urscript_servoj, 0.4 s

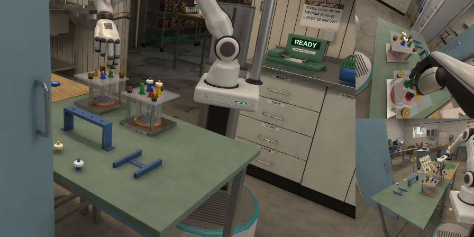R joints 83 29 89 5 96 -154, 235 -501 205, 1 -1 -100, 86 50 0, 5, tips 22 54 176, 34 82 178, 9 79 178, -14 61 79, -31 59 72. Torso joints 540. Base. Camera 1745 91 611, -92 -16 -37, -21 97 11
servoj([1.4532, 0.5002, 1.5499, 0.0879, 1.6836, -2.6918])
rq_move(245)
set_thumb([0.022, 0.054, 0.176])
set_index([0.034, 0.082, 0.178])
set_middle([0.009, 0.079, 0.178])
set_ring([-0.014, 0.061, 0.079])
set_little([-0.031, 0.059, 0.072])
set_torso([0.540])
set_base([0.000, 0.000, 0.0000])

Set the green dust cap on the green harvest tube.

servoj([1.4527, 0.5041, 1.5531, 0.0939, 1.6743, -2.6931])
rq_move(255)
set_thumb([0.023, 0.063, 0.174])
set_index([0.033, 0.076, 0.176])
set_middle([0.009, 0.075, 0.176])
set_ring([-0.014, 0.060, 0.079])
set_little([-0.030, 0.059, 0.073])
set_base([0.000, 0.000, 0.0001])
